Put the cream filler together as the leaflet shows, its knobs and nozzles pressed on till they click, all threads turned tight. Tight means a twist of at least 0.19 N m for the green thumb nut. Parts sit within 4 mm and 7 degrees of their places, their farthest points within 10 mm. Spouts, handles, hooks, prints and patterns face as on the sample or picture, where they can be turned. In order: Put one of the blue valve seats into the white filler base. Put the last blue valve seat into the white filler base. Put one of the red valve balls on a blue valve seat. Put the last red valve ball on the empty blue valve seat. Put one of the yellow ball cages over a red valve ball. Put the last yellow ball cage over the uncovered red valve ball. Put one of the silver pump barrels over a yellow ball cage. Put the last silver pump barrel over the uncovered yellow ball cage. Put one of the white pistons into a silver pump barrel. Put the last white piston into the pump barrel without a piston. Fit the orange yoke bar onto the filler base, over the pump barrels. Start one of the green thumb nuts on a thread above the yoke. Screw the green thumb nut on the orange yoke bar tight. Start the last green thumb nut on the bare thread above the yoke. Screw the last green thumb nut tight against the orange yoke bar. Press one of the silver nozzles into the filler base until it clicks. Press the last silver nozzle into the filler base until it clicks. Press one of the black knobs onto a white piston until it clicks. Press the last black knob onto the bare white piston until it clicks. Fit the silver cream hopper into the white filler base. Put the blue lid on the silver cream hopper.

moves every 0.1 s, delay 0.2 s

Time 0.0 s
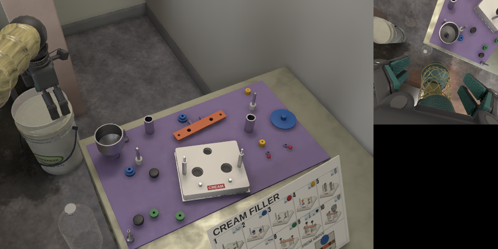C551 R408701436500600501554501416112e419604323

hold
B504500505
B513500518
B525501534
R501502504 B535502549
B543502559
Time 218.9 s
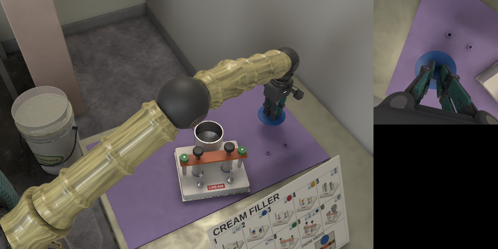C551 R574756477501600501421501438016e499658395

R460469477
R459469478499499501500
R459470477
R459473476e478465471
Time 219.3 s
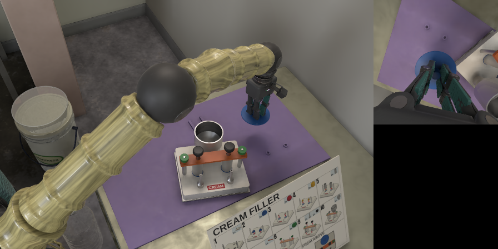C551 R556744467501600501422501438016e491637381

R458477476
R457485475
R455493474500499501500e478474474
R456501475e482480476
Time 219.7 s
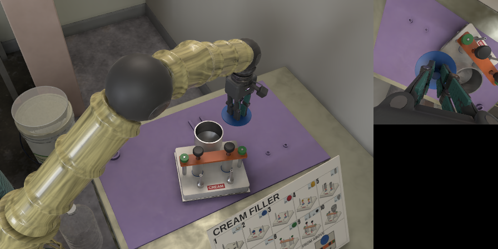C551 R538733456500600501422501437016e480620369

R462505477e484484483
R474508485499500501500e490491491
R485508493
R494507497
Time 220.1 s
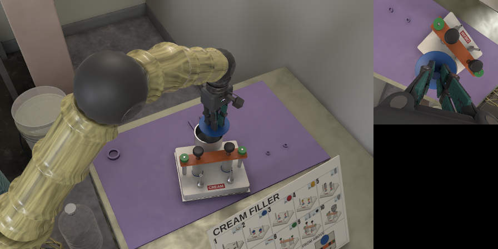C551 R521734446500600501423501436016e471610359

R499504499
hold
R500500501
hold
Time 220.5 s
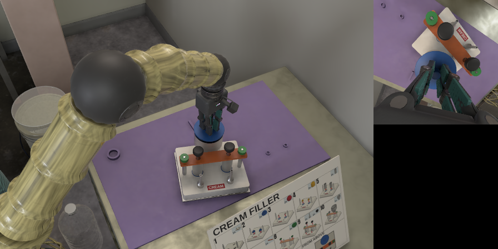C551 R518736445499600500423500437016e470610358

hold
R500500501
R499502501
R499503501
R499503501
R500504500
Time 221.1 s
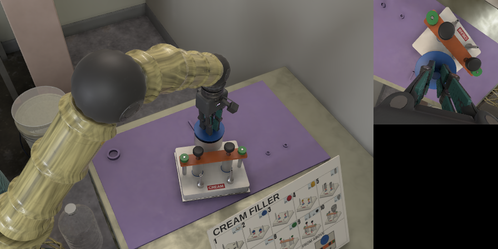C551 R518737445499600500423500437016e470610359

R500505500
R500505500
R499504500
R499503500
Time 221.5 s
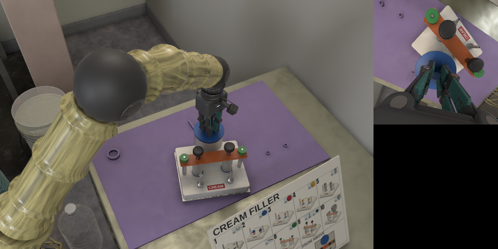C551 R518739445499600501423500437016e471611360

hold
hold
R500501500500499500512
hold
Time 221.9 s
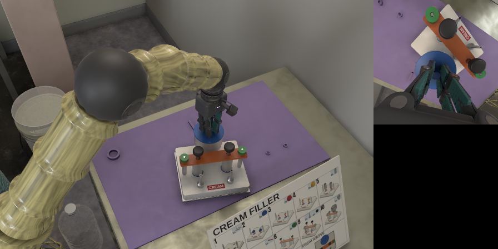C551 R518740445500600500423500437016e471611361

hold
hold
R499498500500501500500
R499491501
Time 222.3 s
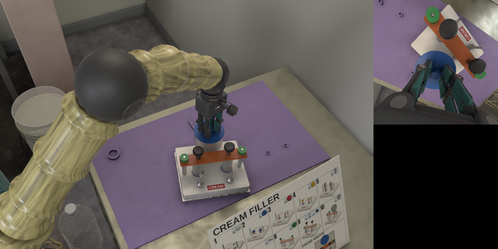C551 R518740445500600500423500436028e471611361

R496481504e494495494
R491473508e491492494
R487469513500500500540e486490498
R482468519500500500540e483490503
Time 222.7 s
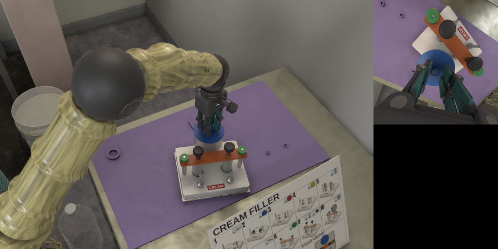C551 R518736446500600500423500437028e470610360

R479470522500500500540e483491506
R479471522500500500531e484492506
R482476517e487494505
R488484511e491496504
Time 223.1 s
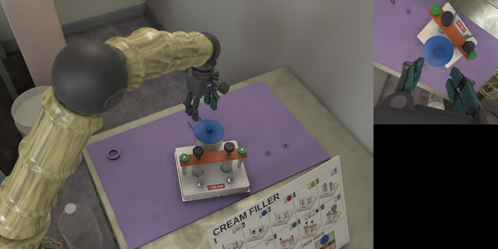C551 R511723453500600501423500436071e463605360

R494491507e496498502
Re499500501
hold
hold
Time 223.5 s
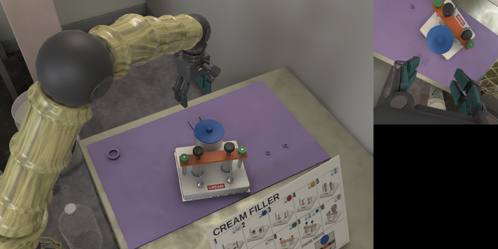C551 R505715459500600500423500436080e458603362

hold
hold
hold
hold
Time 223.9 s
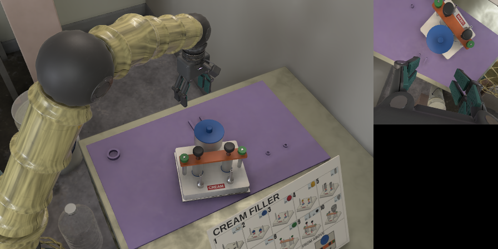C551 R505715459500600501423500436080e458603362

hold
hold
hold
hold
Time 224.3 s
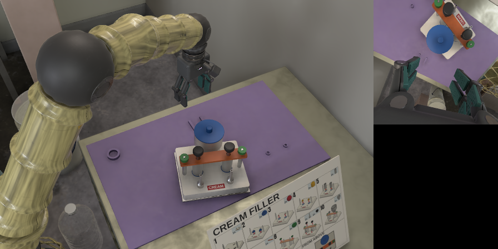C551 R505715459500600501423500436080e458603362

done
